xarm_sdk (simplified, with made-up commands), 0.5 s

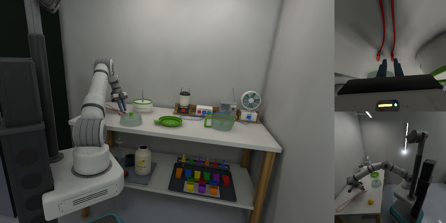R 404 502 35, 14 -45 -88, 97 22 4, 18. Base. Camera -101 -765 452, 55 78 -30, 83 -56 6
arm.set_servo_cartesian([403.6, 502.4, 35.5, 177.3, 27.7, 101.6])
arm.set_gripper_position(143)
base.move(0.0, 0.0, 0.0)

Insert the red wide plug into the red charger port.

arm.set_servo_cartesian([389.4, 498.7, 29.0, 170.1, 27.3, 98.2])
base.move(0.2, 0.0, 0.0)
